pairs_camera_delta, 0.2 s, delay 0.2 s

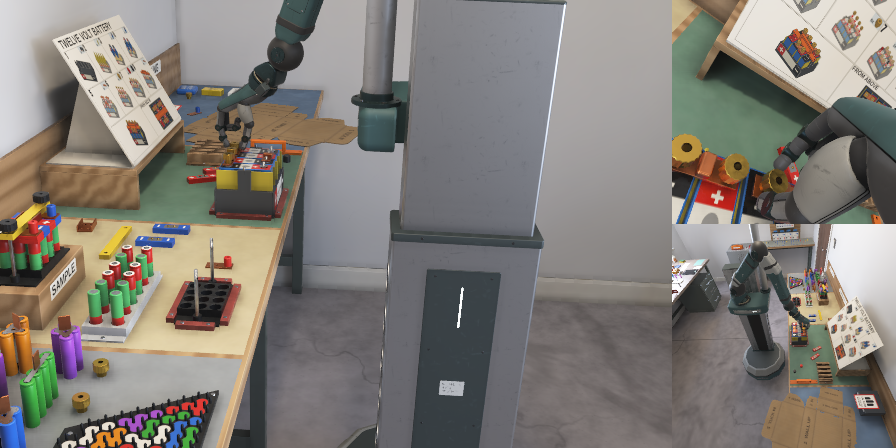R -223 -180 1705, -4 93 38, -92 -18 35, 13, tips 14 29 124, 17 68 125, 7 45 70. Base. Camera 1431, 4 -93 -37

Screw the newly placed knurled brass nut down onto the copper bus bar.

position x=+0 y=+0 z=+0 rotation rx=-0.1 ry=-0.1 rz=+0.0 grip=-13 thumb thumb_x=-10 thumb_y=+11 thumb_z=-1 index index_x=+11 index_y=-11 index_z=-1 middle middle_x=+0 middle_y=+0 middle_z=-1 | base forward=+0 left=+0 turn_left=+0.0
